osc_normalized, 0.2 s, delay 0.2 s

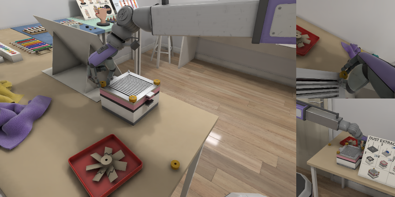R 808 114 878, 0 0 -100, 54 84 0, 19, tips 15 29 122, 24 63 123, 6 63 123, -9 31 78, -18 32 70. Base. Camera 391 517 1216, 40 -71 -58, -85 -52 5

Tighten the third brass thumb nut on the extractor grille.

[0.002, 0.002, -0.002, -0.007, 0.002, -0.518, 0.95, -0.001, 0.010, -0.009, 0.003, -0.011, -0.008, 0.001, -0.008, -0.008, -0.001, -0.005, -0.019, 0.006, -0.003, -0.023, 0.000, 0.000, 0.000]
